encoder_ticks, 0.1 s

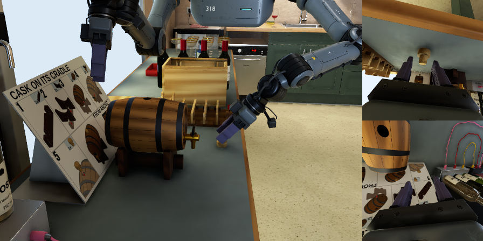R joints 52 0 -3 71 18 -99 53, 729 -244 275, 41 3 -91, 84 38 39, 56. L joints 47 36 -69 91 -51 -4 42, 475 31 40, 7 -67 -74, 99 10 -1, 50. Torso joints 492. Base. Camera 1455 124 464, -91 -21 -36, -22 97 0
2634,2044,2018,2857,2248,927,2649,56,2585,2461,1265,3087,1464,2006,2524,50,492,0,0,2048

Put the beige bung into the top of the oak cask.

2634,2044,2018,2857,2248,927,2649,56,2585,2460,1265,3088,1464,2005,2525,14,492,0,0,2048
